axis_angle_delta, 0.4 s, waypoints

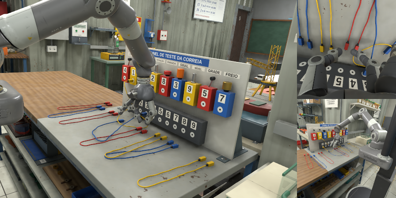R 683 -31 73, 6 -4 -100, -14 99 -5, 24, tips 0 -25 176, 30 125 157, 0 22 178, -30 123 159. Base. Camera -18 -828 467, 65 71 -27, 75 -65 9

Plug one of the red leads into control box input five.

position: -0.2 0.3 -1.5; rotation: -0.96 0.28 0.04 0.3; gripper: 2.4; thumb: 0.0 0.0 0.0; index: 0.0 0.0 0.0; middle: 0.0 0.1 0.1; ring: 0.0 0.2 -0.3
base: 0.0 0.0 0.0
